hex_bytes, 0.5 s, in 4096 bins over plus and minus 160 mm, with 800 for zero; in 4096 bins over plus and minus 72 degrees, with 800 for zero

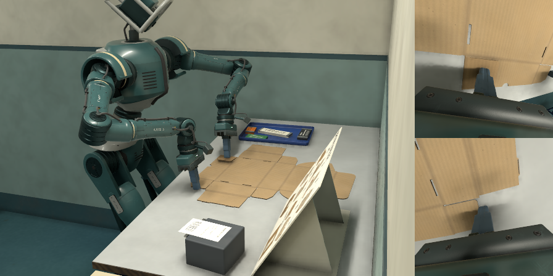R -56 686 1470, 16 98 -8, -40 0 -92, 0. L 58 678 1728, 1 92 -39, -43 -34 -83, 0. Base. Camera 699, -1 33 94, 100 3 0

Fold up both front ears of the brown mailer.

8257C47358627F3807FFF800800800800800800FF3800800800
